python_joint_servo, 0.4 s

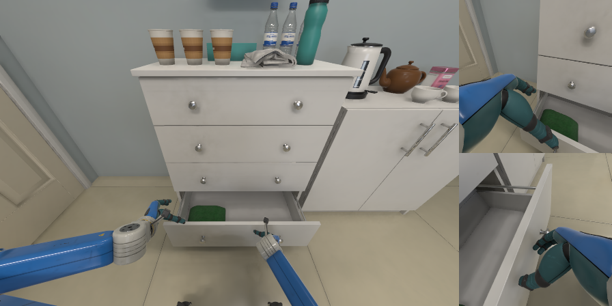R joints -1 9 -24 90 -18 -63 143, 520 -162 147, 63 38 -67, 0 -87 -50, 63, tips 15 8 125, 21 86 126, 4 86 125. L joints 26 76 -60 137 0 -67 146, 486 215 393, 47 -48 -74, -72 -70 0, 96, tips 15 13 123, 21 -102 126, 4 -107 125. Torso joints 221. Base. Head 0 36. Camera 139 1 924, 81 0 -59, 0 -100 0
right.servo_j([-0.015, 0.160, -0.418, 1.563, -0.321, -1.103, 2.501])
right.gripper.move(0.063)
right.move_thumb(0.015, 0.008, 0.125)
right.move_index(0.021, 0.086, 0.126)
right.move_middle(0.004, 0.086, 0.125)
left.servo_j([0.458, 1.318, -1.048, 2.397, 0.005, -1.175, 2.552])
left.gripper.move(0.096)
left.move_thumb(0.015, 0.013, 0.123)
left.move_index(0.021, -0.102, 0.126)
left.move_middle(0.004, -0.107, 0.125)
torso.move(0.221)
base.move(0.000, 0.000, 0.000)
head.move(0.002, 0.628)

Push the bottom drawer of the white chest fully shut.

right.servo_j([0.260, 0.123, -0.355, 1.241, -0.250, -1.028, 2.482])
right.move_thumb(0.015, 0.008, 0.124)
right.move_index(0.024, 0.084, 0.126)
left.servo_j([0.459, 1.320, -1.047, 2.398, 0.007, -1.175, 2.552])
left.move_index(0.021, -0.106, 0.124)
